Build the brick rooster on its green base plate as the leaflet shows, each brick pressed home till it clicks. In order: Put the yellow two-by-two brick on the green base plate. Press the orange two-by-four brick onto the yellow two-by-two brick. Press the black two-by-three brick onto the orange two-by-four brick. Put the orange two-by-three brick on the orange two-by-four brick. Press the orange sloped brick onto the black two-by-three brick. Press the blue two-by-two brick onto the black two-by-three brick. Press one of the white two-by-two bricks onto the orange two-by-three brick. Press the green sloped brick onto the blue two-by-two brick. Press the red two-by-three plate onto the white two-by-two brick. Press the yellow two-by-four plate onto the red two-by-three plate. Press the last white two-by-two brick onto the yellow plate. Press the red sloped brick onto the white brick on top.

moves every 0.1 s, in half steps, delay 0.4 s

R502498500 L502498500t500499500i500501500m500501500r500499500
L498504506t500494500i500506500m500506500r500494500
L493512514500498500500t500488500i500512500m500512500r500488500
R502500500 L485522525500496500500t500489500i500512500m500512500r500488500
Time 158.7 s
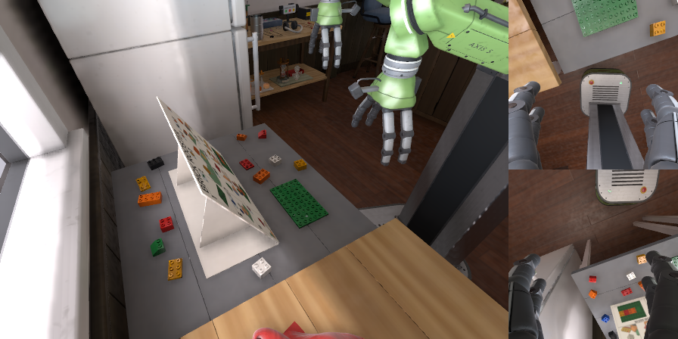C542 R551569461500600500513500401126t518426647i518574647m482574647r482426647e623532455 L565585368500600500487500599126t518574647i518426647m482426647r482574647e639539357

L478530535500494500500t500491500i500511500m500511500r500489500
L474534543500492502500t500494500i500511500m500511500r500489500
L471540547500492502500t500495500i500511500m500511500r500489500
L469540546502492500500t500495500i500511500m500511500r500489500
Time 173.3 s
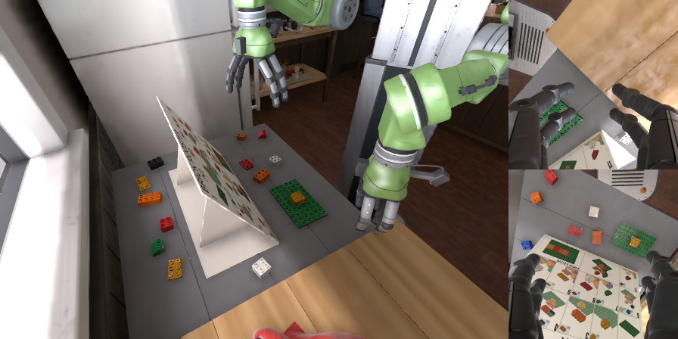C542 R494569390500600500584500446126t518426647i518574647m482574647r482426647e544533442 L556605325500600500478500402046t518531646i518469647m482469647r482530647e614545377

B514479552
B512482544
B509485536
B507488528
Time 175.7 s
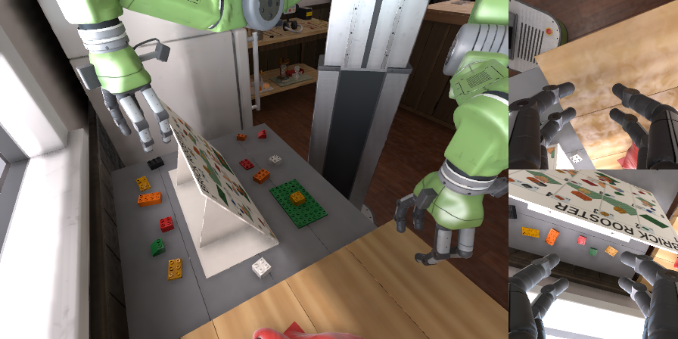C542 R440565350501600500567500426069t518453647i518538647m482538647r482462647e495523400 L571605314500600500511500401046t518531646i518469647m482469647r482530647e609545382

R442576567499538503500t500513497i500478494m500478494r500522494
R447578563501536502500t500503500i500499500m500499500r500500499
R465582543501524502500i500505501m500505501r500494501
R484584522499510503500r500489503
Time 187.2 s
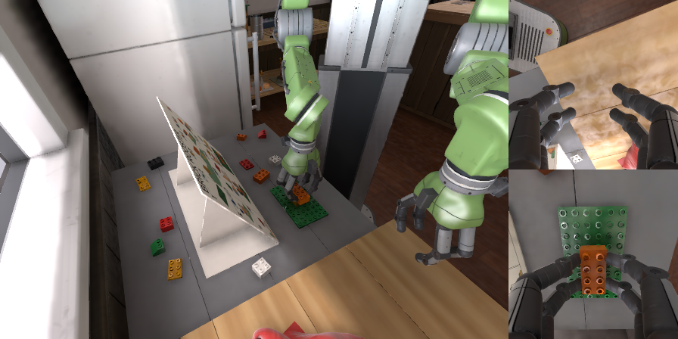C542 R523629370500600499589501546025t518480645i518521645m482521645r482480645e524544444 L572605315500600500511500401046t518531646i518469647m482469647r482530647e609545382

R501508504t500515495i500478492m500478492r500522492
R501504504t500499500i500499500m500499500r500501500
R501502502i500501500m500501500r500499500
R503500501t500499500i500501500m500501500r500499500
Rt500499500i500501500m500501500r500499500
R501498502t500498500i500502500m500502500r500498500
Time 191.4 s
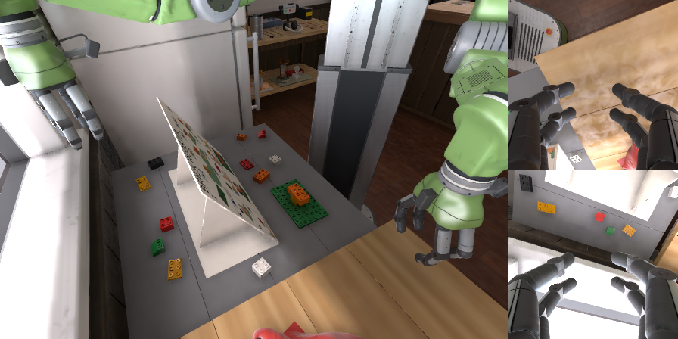C542 R417559345500600500574500432045t519470647i518530647m482531647r482469647e478514390 L571605314500600500511500401046t518531646i518469647m482469647r482530647e609544382

B472506493
B458510489
B449512487
B443513486
B443513485
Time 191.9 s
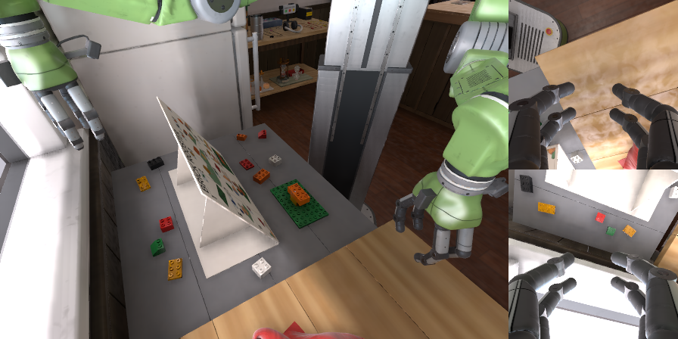C542 R418560347500600500573500432045t519470647i518530647m482531647r482469647e480514396 L572606317500600500511500401046t518531646i518469647m482469647r482530647e611544387

B448513486
B457510489
B469507492
B484504496
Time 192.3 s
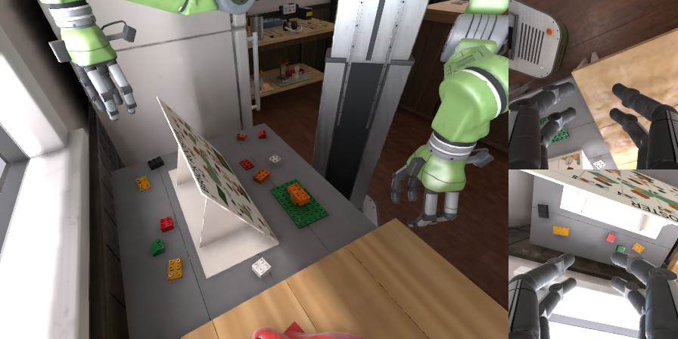C542 R426558377500600499571500429045t519470647i518530647m482531647r482469647e490514422 L579605340500600499507499400046t518531646i518469647m482469647r482530647e621544408

B493498497
B491487493
B481474486
B473465481
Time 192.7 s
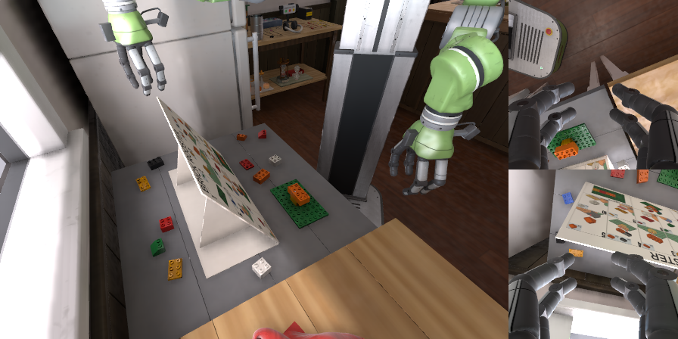C542 R433558397500600499568499427045t519470647i518530647m482531647r482469647e496514437 L584605355500600499504499400046t518531646i518469647m482469647r482530647e626544419

B470462480
B472465482
B480475487
B491488494
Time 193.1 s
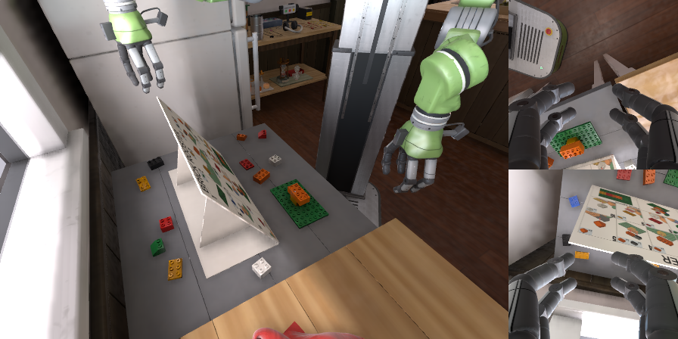C542 R424559409500600501566501425045t519470647i518530647m482531647r482469647e488514450 L573607362500600501500501400046t518531646i518469647m482469647r482530647e618544428

hold
hold
hold
hold
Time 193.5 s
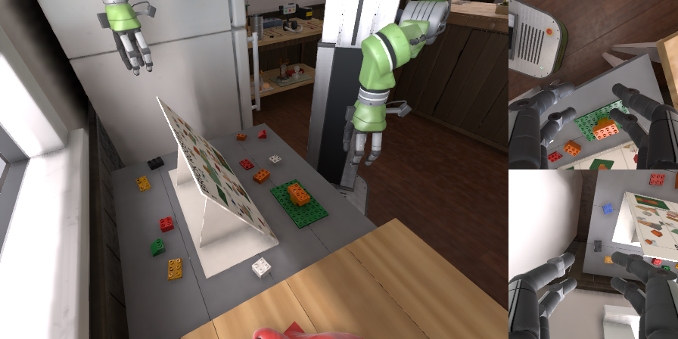C542 R411559435501600498562498422045t519470647i518530647m482531647r482469647e479514467 L559604381501600498496498400046t518531646i518469647m482469647r482530647e608544439

hold
hold
hold
hold
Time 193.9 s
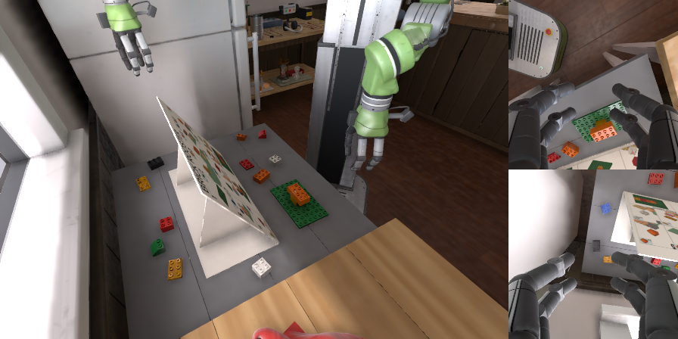C542 R414559427499600501563501422045t519470647i518530647m482531647r482469647e480514466 L562606375500600501496501400046t518531646i518469647m482469647r482530647e608544438

hold
R506498495 L504502496
R502502504 L504504503
R500512509e498514501 L501512506e500514500
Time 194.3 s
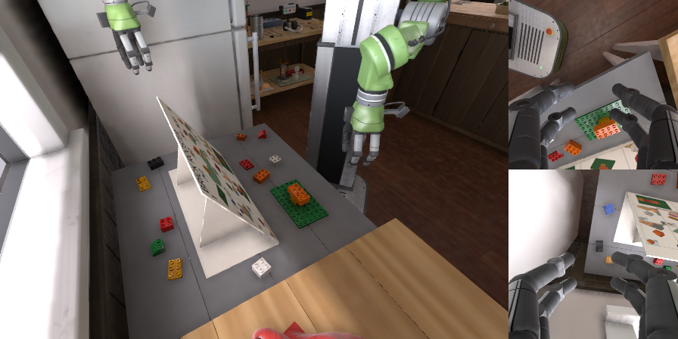C542 R412559432500600499563499422045t519470647i518530647m482531647r482469647e479514466 L560605378500600499496499400046t518531646i518469647m482469647r482530647e608544438

R502524508e497528499 L499524507e499528498
R502536504e499538498 L500534504e498538496
R502544499e499542498 L502544499e498540496
R504548498e499546498 L504552498e498542496
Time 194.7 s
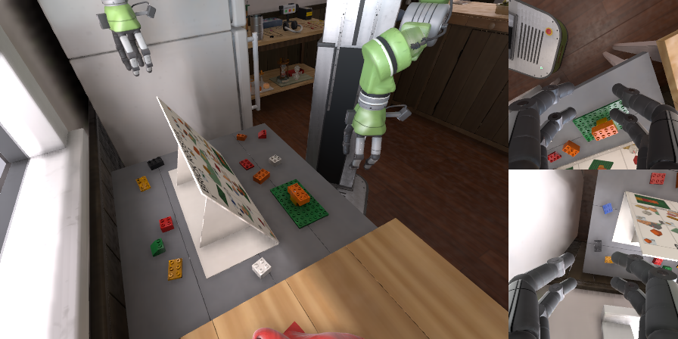C542 R413560430500600500563500422045t519470647i518530647m482531647r482469647e479515466 L561606377500600500496500400046t518531646i518469647m482469647r482530647e608545438

R505546497e499546498 L504550498e499544498
R504540500e499542498 L503542501e499544498
R504538503e497542499 L504538503e499542498
R502538504e497542499 L504540503e499542498
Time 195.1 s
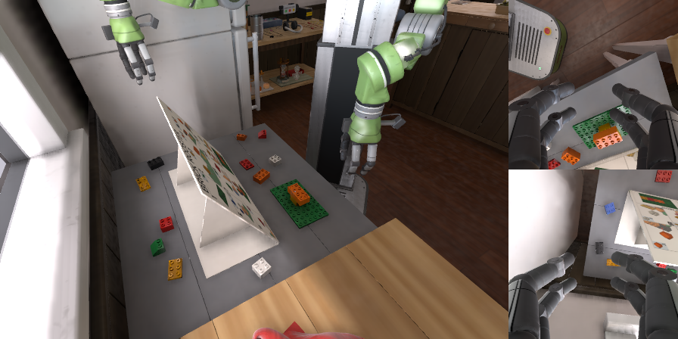C542 R413569431500600500563500422045t519470647i518530647m482531647r482469647e479524466 L560615377500600500496500400046t518531646i518469647m482469647r482530647e608554438

R502540504e497542499 L503542501e499544498
R503544501e499544498 L500544500e499544498
R503544501e499544498 L502544499e499544498
R503542501e499542498 L503542501e499544498
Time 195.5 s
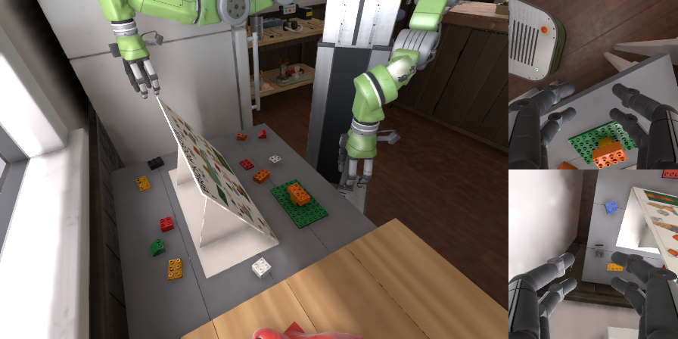C542 R413579431500600500563500422045t519470647i518530647m482531647r482469647e479534466 L561626377500600500496500400046t518531646i518469647m482469647r482530647e608563438

R503538501e499542498 L503540501e499542498
R503540501e499542498 L501542502e499542498
R503540501e499542498 L503548505e500544500
R502542499e499544498 L505562511r500505504e499546498
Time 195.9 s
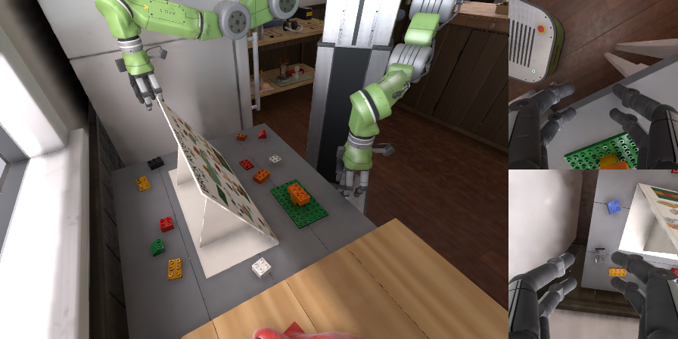C542 R413589431500600500563500422045t519470647i518530647m482531647r482469647e479543466 L560636377500600500496500400046t518531646i518469647m482469647r482530647e608573438

R501542497e499544498 L504574513r500507506e499546498
R500540496e500542500 L505584515r500509510e496546497
R497490495e497496499 L498502496502500499500t500501500r500512514e500506500
Re497474499 Lt500503501r500515518e499480498
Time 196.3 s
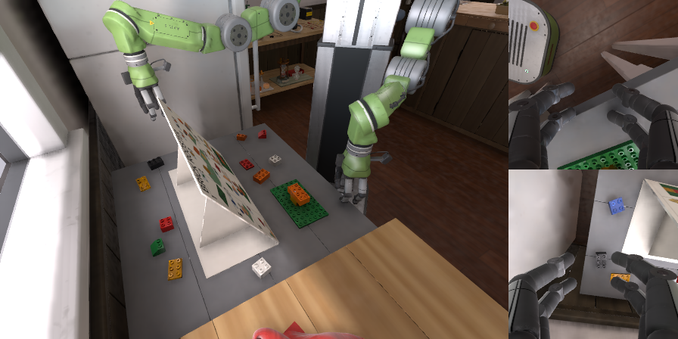C542 R413597431500600499563500422045t519470647i518530647m482531647r482469647e479553466 L560639375498600495497495400046t518531646i518469647m482469647r482526640e608582439

Lr500516511
Lm500505499
Lm500506499r500515505
R495506498 L501516502m500506499r500516505
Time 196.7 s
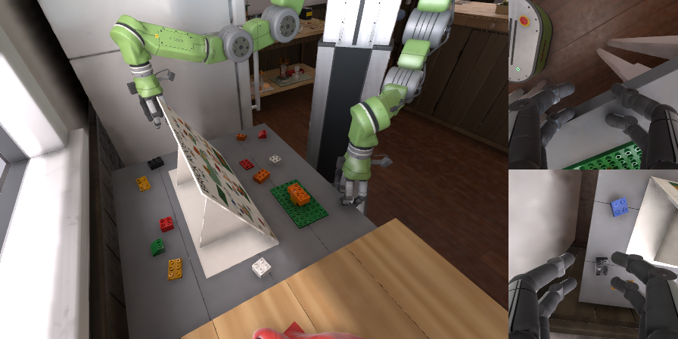C542 R413599431499600499563500422045t519470647i518530647m482531647r482469647e479554466 L560638374495600491498491400045t518530646i518469647m482467647r482527645e609584440

R480516496 L502498499t500499500m500506500r500516504
R464528495 L513476496t500499500r500517503
R451544495 L539456489505500497500m500504500
R451558491 L563440487507500496500m500500499r500496497
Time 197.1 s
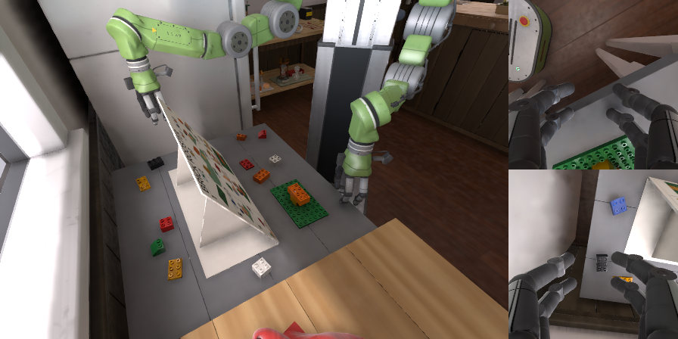C542 R413599431500600499563500422045t519470647i518530647m482531647r482469647e479554466 L560638374496600492498491400047t519531647i518469647m482467647r482526647e609584439

R469568473 L579434488507500496500m500498500r500490496
R489570456499500503500 L585432487507500496500m500497500r500490496
R511558450 L589432485507500496500
R522542455 L583438483507500496500
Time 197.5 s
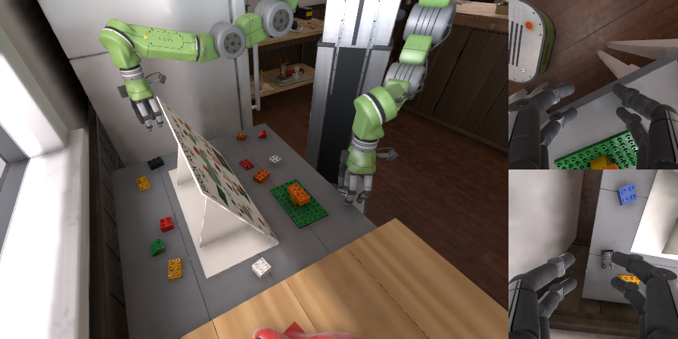C542 R404607430501600500563500422045t519470647i518530647m482531647r482469647e471552464 L565631373498600495497495400046t519531647i518469647m482472647r482542651e610581438

R522530467e508508489 L571450485e512452492
R514518479e505506493 L558466491504500496500e511452495
Re503504496 L547484495e507468496
R504500500500500500500 L531498496
